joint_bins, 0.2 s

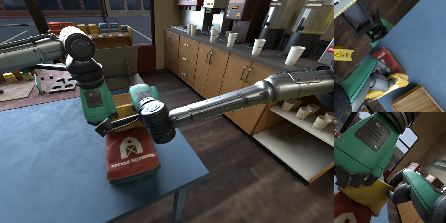R joints 114 27 -111 119 17 -71 105, 543 45 223, 59 14 -80, 77 19 61, 4, tips 13 40 122, 21 59 125, 4 59 125, -12 53 122, -28 56 109. L joints 108 43 -89 102 96 -95 -107, 510 161 216, 63 16 -76, 74 19 65, 3, tips 19 -40 123, 21 -59 126, 4 -56 125, -12 -52 122, -28 -54 109. Torso joints 234. Base. Head -6 30. Camera 151 -9 498, 79 -9 -61, -10 -99 1

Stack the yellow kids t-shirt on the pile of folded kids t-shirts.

124 131 123 140 114 117 136 0 128 128 128 128 128 128 128 128 128 128 128 128 128 128 128 126 132 127 144 124 132 139 0 128 128 128 128 128 128 128 128 128 128 128 128 128 128 128 128 128 128 128 128 128
